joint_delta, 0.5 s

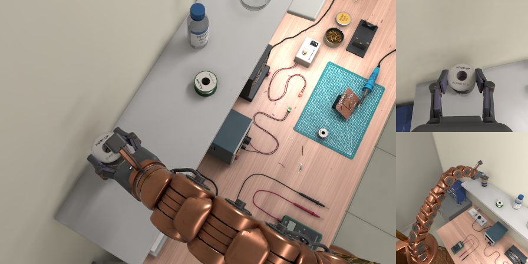R joints -22 14 3 3 -22 23 -164, 816 126 637, 84 -5 -53, -7 -100 0, 56. Torso joints 640. Camera 561 187 1366, 19 -24 -95, -80 -60 0

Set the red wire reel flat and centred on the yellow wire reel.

R501495500509495492510520
